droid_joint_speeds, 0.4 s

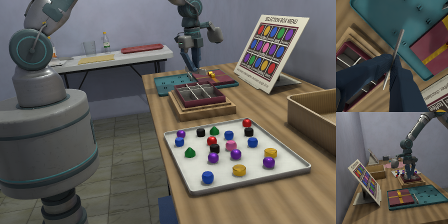R joints 0 40 93 2 46 79, 630 6 95, 2 2 -100, 99 17 2, 1. Torso joints 157. Base. Camera -7 -1086 376, 39 86 -33, 89 -44 -11

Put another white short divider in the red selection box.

[0.37, -0.18, 0.35, 0.05, -0.18, -1.69, 0.99, 0.000, 0.000, 0.000, 0.000]
